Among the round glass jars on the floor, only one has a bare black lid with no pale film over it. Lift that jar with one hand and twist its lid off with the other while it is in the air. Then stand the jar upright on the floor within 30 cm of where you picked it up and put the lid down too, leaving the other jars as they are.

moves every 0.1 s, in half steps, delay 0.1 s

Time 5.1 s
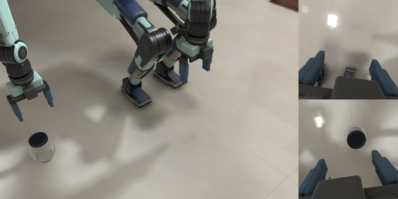C542 R401671427500600500422500438094e406538437 L533658454500600500421500438094e533529478

hold
R500504500 L500498500
R500512500e500512500 Le499498498
R500522500e499522498 Le500498500
R502530499e499530498 Le502500499
R502534499e499532498 Le502500499
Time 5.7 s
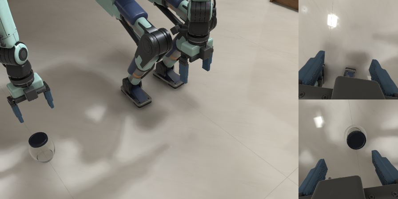C542 R401673427500600500421500438094e406540437 L533658454500600500421500438094e533529478

R500532500 L500500500
R498528501e498526501 Le500502500
R498516501
hold
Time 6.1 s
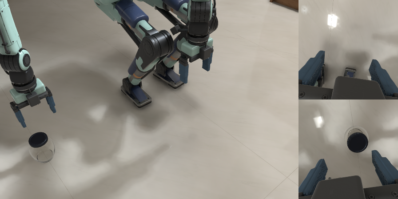C542 R401678427500600500422500438094e406545437 L533658454500600500421500438094e533529478

hold
hold
R503504501494512501500
R505508502489526500500
